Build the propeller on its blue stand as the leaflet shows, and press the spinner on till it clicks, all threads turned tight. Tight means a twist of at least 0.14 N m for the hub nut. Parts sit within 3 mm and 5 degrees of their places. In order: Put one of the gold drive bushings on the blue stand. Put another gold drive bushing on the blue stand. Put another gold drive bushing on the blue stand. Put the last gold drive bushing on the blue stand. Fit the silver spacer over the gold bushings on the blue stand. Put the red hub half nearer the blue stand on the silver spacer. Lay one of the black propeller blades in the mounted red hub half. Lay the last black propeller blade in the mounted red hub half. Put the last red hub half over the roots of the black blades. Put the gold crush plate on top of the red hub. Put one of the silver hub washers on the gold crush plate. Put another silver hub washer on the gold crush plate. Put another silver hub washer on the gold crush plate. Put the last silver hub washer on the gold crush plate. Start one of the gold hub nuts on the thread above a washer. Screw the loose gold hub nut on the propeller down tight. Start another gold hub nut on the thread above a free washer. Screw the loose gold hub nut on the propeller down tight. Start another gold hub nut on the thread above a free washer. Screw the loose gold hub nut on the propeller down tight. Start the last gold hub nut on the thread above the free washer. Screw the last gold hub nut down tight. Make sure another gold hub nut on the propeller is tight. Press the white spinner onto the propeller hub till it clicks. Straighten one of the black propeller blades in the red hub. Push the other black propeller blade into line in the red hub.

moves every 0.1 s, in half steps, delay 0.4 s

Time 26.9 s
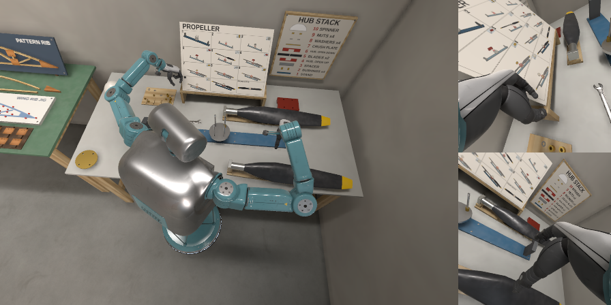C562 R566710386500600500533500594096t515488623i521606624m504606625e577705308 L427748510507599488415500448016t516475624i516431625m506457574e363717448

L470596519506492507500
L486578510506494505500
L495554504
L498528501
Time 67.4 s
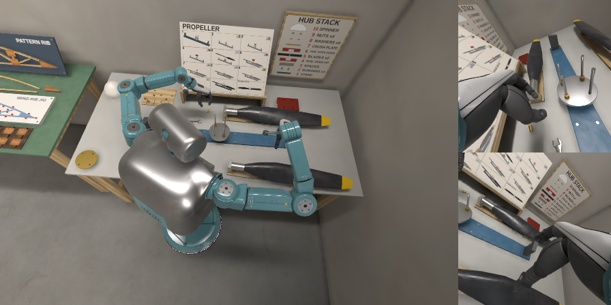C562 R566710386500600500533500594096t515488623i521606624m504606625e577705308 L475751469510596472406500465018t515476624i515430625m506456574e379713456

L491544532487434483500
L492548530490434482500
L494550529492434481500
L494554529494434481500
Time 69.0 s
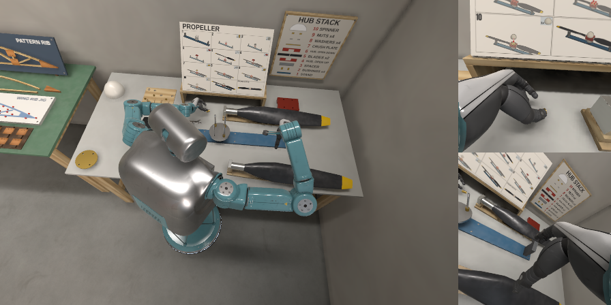C562 R566710386500600500533500594096t515488623i521606624m504606625e577705308 L473786492566573518527500404018t515476624i515430625m506456574e377739447

L506530500
L502522501
L501512502
hold
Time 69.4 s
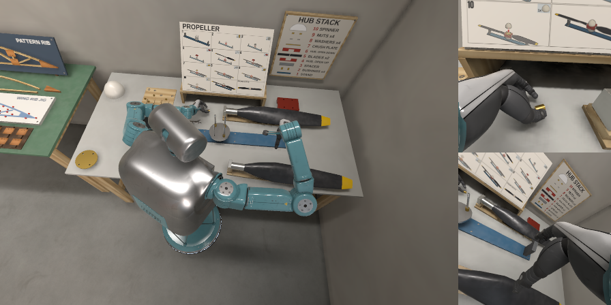C562 R566710386500600500533500594096t515488623i521606624m504606625e577705308 L475792493565574518527500404018t515476624i515430625m506456574e379742447

L500504500
Lt499497500i500502500
Lt500493499i501507499m500500498
Lt500486497i501513497m500500497
Lt501482495i502517495m500500497
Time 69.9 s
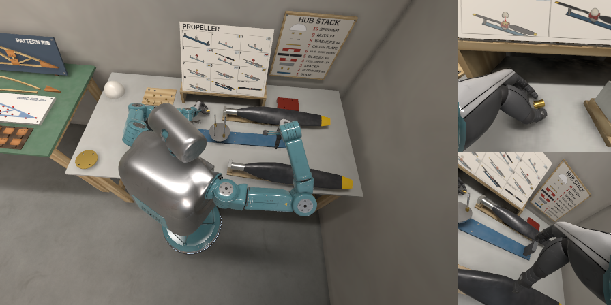C562 R566710386500600500533500594096t515488623i521606624m504606625e577705308 L475796493566573518527500404018t516476624i515430625m506456574e381745446

Lt500485496i502513496m500500497
Lt499491498i501508498m500500497
Lt499497500i500502500m500500497
Lt499499500i500501500m500500497
L500500500t499498499i500504499m500500497
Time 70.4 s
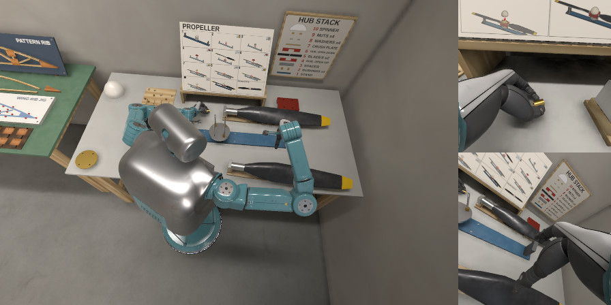C562 R566710386500600500533500594096t515488623i521606624m504606625e577705308 L475796493565574518527500404003t517466622i516440623m506456571e381745446

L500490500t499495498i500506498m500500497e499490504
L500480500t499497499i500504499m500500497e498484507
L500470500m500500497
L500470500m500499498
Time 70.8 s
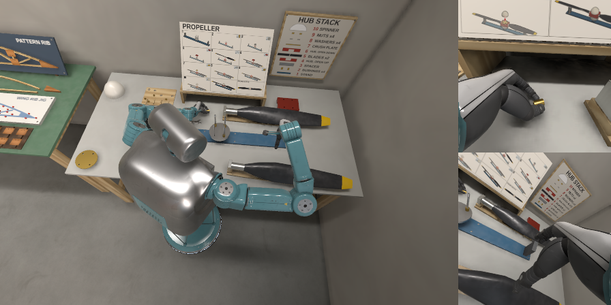C562 R566710386500600500533500594096t515488623i521606624m504606625e577705308 L475796493565574518527500404003t517466623i516439624m506456568e381745446

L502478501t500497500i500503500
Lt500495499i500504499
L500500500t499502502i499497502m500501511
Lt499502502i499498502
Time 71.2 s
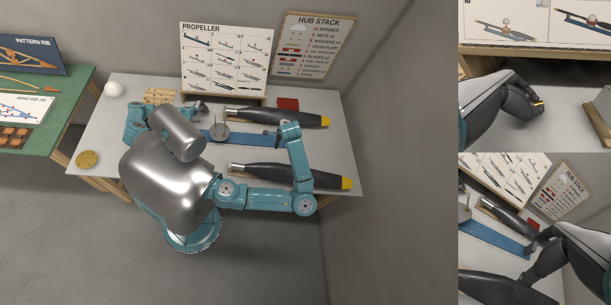C562 R566710386500600500533500594096t515488623i521606624m504606625e577705308 L475793493565574518527500404003t516466623i516440624m507456565e381742447

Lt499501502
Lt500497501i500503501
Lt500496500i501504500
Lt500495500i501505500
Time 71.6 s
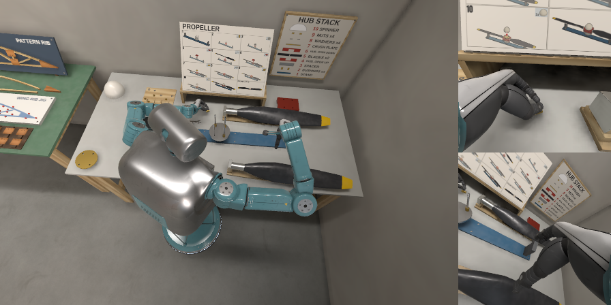C562 R566710386500600500533500594096t515488623i521606624m504606625e577705308 L475790493565574518527500404000t516461622i516444623m507456565e380741447

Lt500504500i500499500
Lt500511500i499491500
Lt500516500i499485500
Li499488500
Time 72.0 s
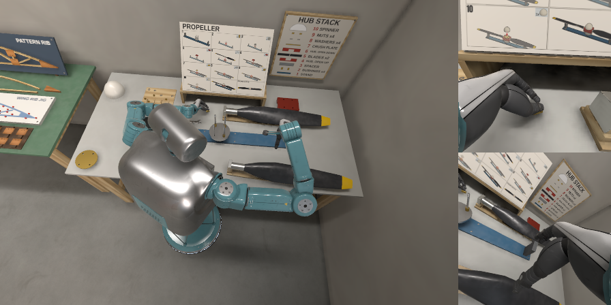C562 R566710386500600500533500594096t515488623i521606624m504606625e577705308 L475790493565574518527500404000t515461624i516444626m507456574e380741447

hold
hold
hold
hold
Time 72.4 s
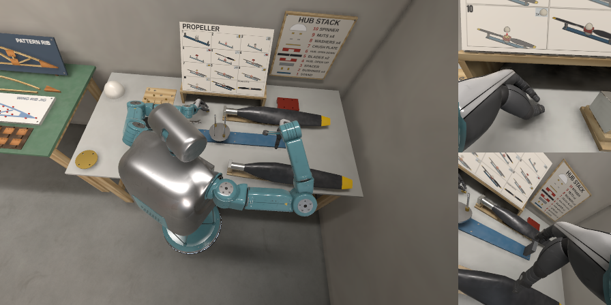C562 R566710386500600500533500594096t515488623i521606624m504606625e577705308 L475790493565574518527500404007t515469624i516438626m507456574e380741447

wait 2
L499518498504502501500
L499534498506504500500
L501536498
L501526498502502499500
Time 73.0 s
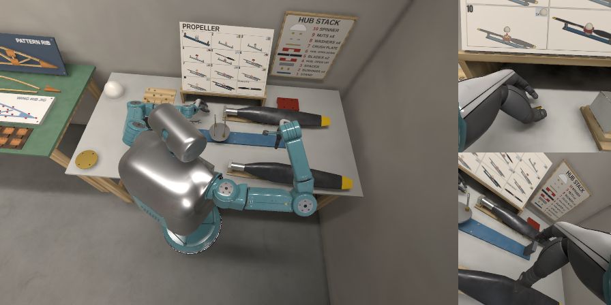C562 R566710386500600500533500594096t515488623i521606624m504606625e577705308 L475790493565574518527500404017t515476624i515431626m507456574e380741447

L500514500
L498510501
L500508500501498502500t497500500
L500508500t496500500
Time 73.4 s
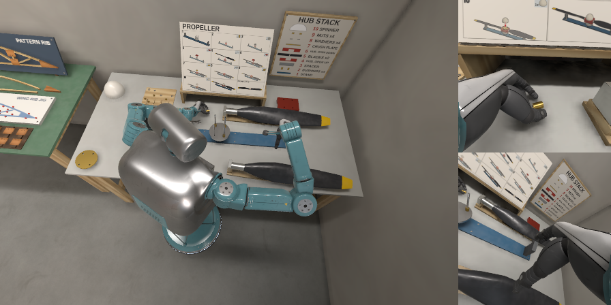C562 R566710386500600500533500594096t515488623i521606624m504606625e577705308 L475795493566573519525503403017t515476624i515431626m507456574e381744446

hold
Lt495501500
hold
L501506502t494501500
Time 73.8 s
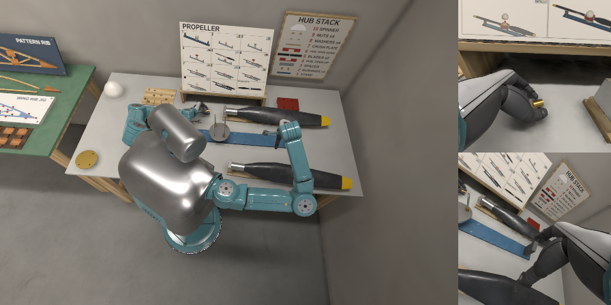C562 R566710386500600500533500594096t515488623i521606624m504606625e577705308 L475796493566573519525503403017t518476624i515431626m507456574e381745445

hold
Lt494501500
Lt494500500
hold
Lt496498500i500503500
Lt498495500i500506500
Lt499495500
Lt499494500i500506500
Lt498494500i500506500
Lt497494500i500506500
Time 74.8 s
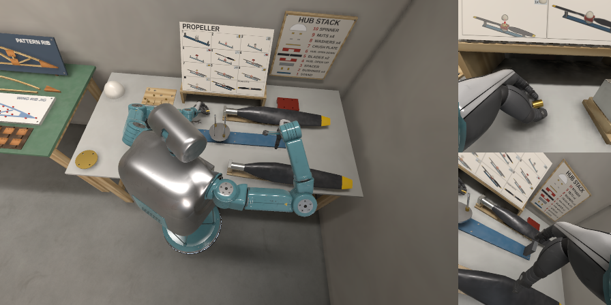C562 R566710386500600500533500594096t515488623i521606624m504606625e577705308 L475795493566573519525503403016t516475625i515432626m507456574e381745445

Lt497494499i501507499
Lt497493499i501507499
Lt497495499i500504499
L498506501t498490497i501509497m500500498
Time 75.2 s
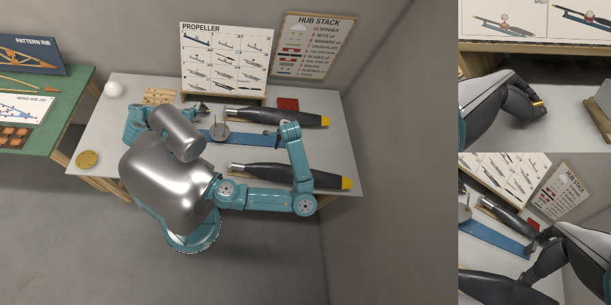C562 R566710386500600500533500594096t515488623i521606624m504606625e577705308 L475796493566573520525504403008t518471625i515439626m507456574e381745445

Lt499484494i503514494m500500497
Lt499482494i503516494m500500497
Li503516494m500500497
Lm500500497
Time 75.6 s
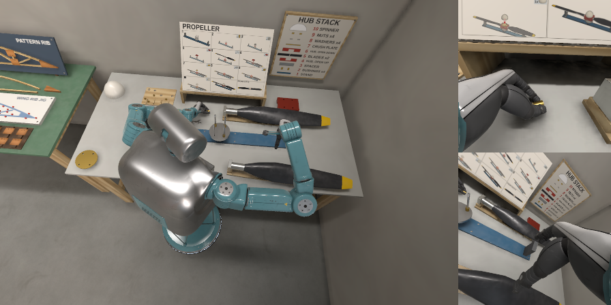C562 R566710386500600500533500594096t515488623i521606624m504606625e577705308 L475796493566573520525504403004t518469625i516442626m507456574e381745445

Lm500500497
hold
Lm500500497
hold
L498496501
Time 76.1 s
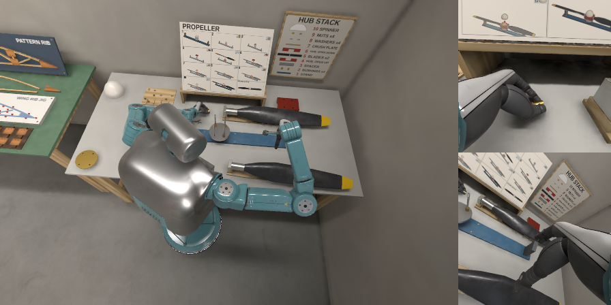C562 R566710386500600500533500594096t515488623i521606624m504606625e577705308 L475796492566573520525504403003t518467625i517443626m507456570e381745445

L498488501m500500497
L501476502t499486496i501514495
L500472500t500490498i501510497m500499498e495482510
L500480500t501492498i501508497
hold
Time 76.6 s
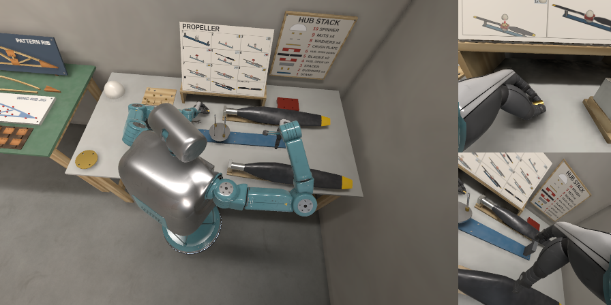C562 R566710386500600500533500594096t515488623i521606624m504606625e577705308 L475795492565573520525503403002t517467625i517443626m507456566e381745445

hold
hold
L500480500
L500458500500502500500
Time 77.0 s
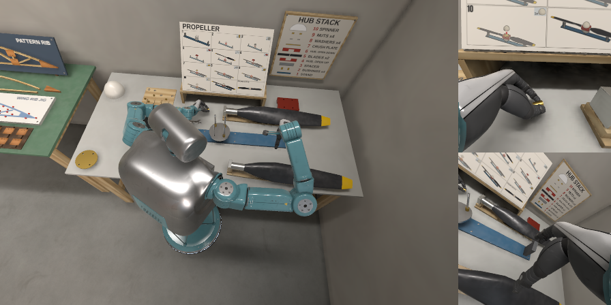C562 R566710386500600500533500594096t515488623i521606624m504606625e577705308 L475791493565573520525504403003t516468625i516443626m507455563e380742447

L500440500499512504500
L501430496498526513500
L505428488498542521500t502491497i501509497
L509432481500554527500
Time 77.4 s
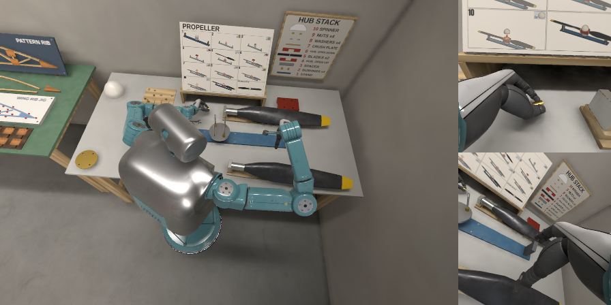C562 R566710386500600500533500594096t515488623i521606624m504606625e577705308 L475788493565573520525504403004t517468625i516443626m507455563e380741447

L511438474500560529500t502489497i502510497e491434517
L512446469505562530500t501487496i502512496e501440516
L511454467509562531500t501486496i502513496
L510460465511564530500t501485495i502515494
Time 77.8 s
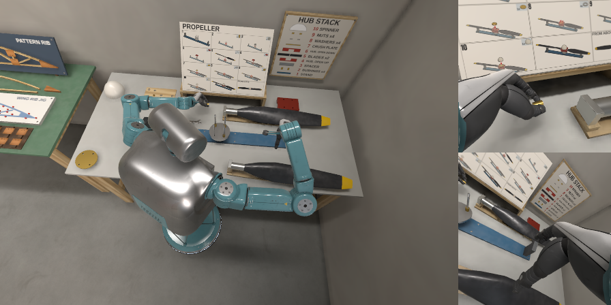C562 R566710386500600500533500594096t515488623i521606624m504606625e577705308 L476774490559581504502504400004t517468625i516443626m507455563e376732450

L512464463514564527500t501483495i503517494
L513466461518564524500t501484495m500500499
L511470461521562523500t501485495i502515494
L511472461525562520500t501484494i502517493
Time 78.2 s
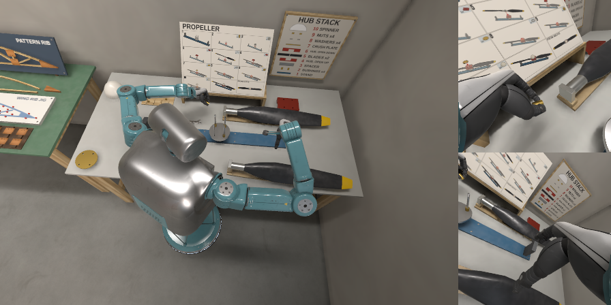C562 R566710386500600500533500594096t515488623i521606624m504606625e577705308 L477763483537592487457504410003t518467624i516442626m507455563e376720453

L511474459526564517500t501486496i502514495
L509474460527564515500t500491497i501509497e514478506
L508476458528562510500t500492498i501508498e512480505
L508478456531562505500m500500501e507486502
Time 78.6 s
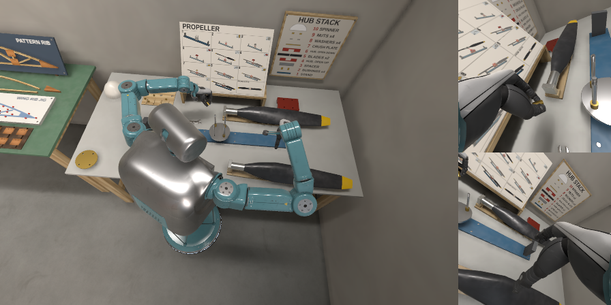C562 R566710386500600500533500594096t515488623i521606624m504606625e577705308 L479756475513598489420504440003t518467625i516443626m507455562e380714456

L506480457532562503500
L506478457531562499500
L505480455530562495500
L503482455529562491500i502509497
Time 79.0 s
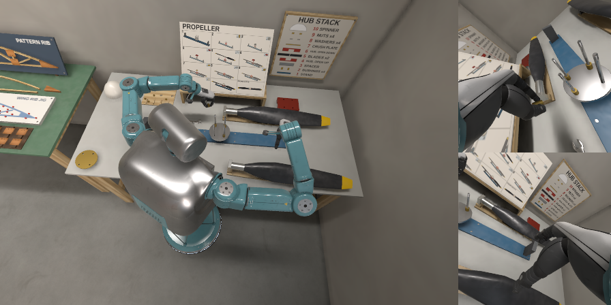C562 R566710386500600500533500594096t515488623i521606624m504606625e577705308 L481751466503600507401504484004t518467625i516442626m507455562e383710457

L503484455528562489500t501489497i502511496
L503484455527562486500t501491498i502509497
L502484451524564482500t501489497i501510496
L501484449521564479500t501487496i502512495
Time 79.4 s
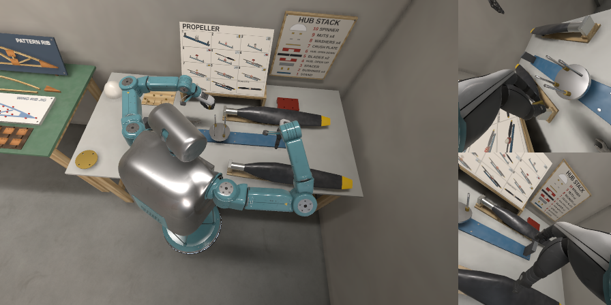C562 R566710386500600500533500594096t515488623i521606624m504606625e577705308 L482746457513595527405504531004t518467625i516442626m507455563e383709457

L503486449520562475500t501486496i502513495m500500499e493510496
L505492446517560474500t501484495i503515495e495514497
L507500446514556477500t501483494i503516494
L506508450510548478500
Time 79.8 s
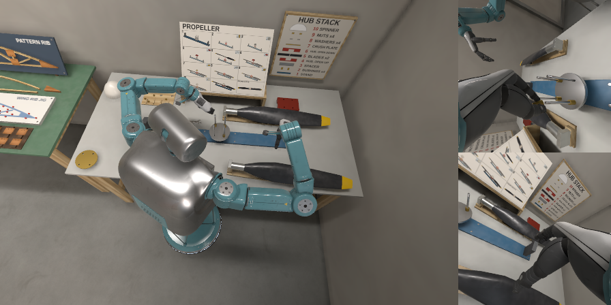C562 R566710386500600500533500594096t515488623i521606624m504606625e577705308 L484742447538586533430504571004t518468625i516443626m507455563e381710456

L505518463505536482500i502517493
L502526480503526489500t501487496i501515494
L500520494502514493500t500491498i500510497
Lt500492498i500508497
